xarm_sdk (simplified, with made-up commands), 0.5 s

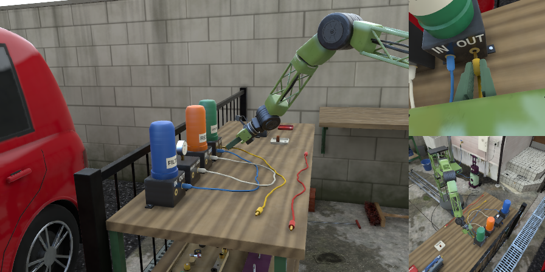R 1168 -246 44, 76 18 -62, 23 -97 0, 14. Base. Camera 448 1116 492, 51 -82 -24, -85 -52 -3
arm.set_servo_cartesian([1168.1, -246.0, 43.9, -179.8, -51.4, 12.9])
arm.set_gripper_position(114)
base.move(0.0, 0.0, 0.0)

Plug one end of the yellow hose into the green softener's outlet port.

arm.set_servo_cartesian([1189.8, -240.6, 43.0, -179.9, -51.4, 12.8])
arm.set_gripper_position(0)
base.move(-0.2, 0.0, 0.0)
